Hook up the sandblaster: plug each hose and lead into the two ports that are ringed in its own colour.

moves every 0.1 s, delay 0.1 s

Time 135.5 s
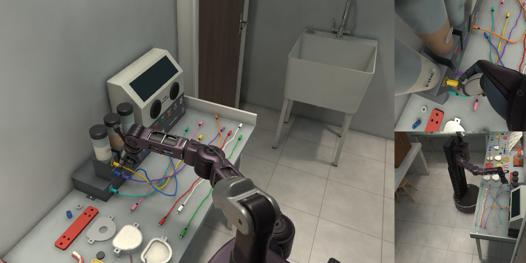C538 R429714473433571480538557573000t509542601i512556607m506538553r491536547l481535543e510675435

hold
R484499497
Rt505514493i506469488
R484499498t504509496i505474491m500499501r500500501l501500501
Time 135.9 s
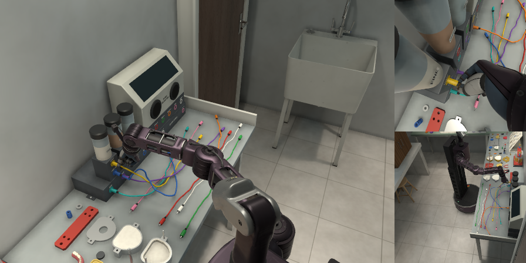C538 R428714472433571480538557573000t510543601i512557607m506538553r491536547l481535543e508675434

Rt504506498i504477493l500500501
R487499498t503501499i503482495m500500502e500497501
R492498498t503490501i502491497m500498504r500498505l501498504
R499494499t502483502i501497498m499500505r500499504l501498506
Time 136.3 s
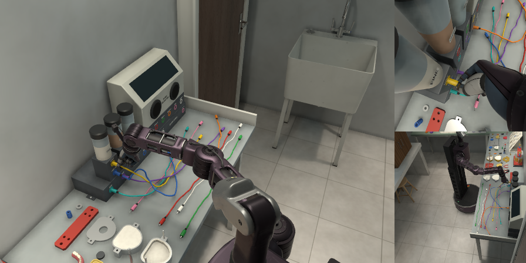C538 R428714472432571480538557573000t510541602i512557607m506537554r491536548l481535544e509674434

R508489500t502483502i501498498m499500504r500499506
R519482499502496501500t500489502i501496499m500500502
R529479496504492499500i501495499m500500502r500499503
R534481492506489498500i500499500m500500502r500500501l500500501
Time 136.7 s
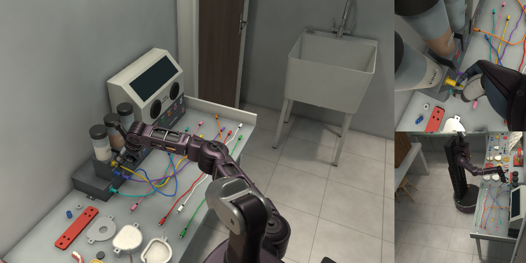C538 R431710472432570478535557575009t513525604i513556605m505537559r491534554l482533549e516672438

R534486488507486498500r500500501
R531491485507485498500m500500502e540479507
R530492485507485498500m500500502e538479505
R530492485508485498500e537491503
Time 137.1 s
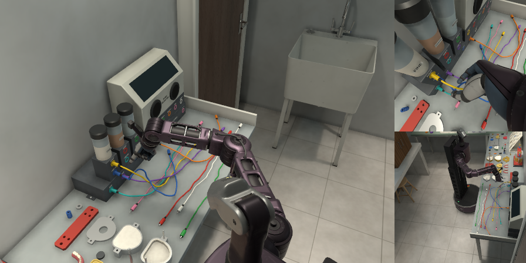C538 R446704468439574474521548585010t513523605i513555605m505536561r491534555l482533550e534668443

R530493485508484499500e537497501
R529492485508484499500e535500500
R529492485508485499500e536500498
R526494486507487500500e531501497
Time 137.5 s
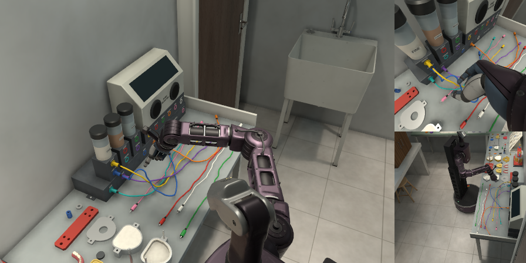C538 R459701462446579470501536593010t513523605i513555605m505536562r491534555l482533550e550665443

R522494487506489500500
R517495490505491500500
R512496493504493501500
R506498496502496501500
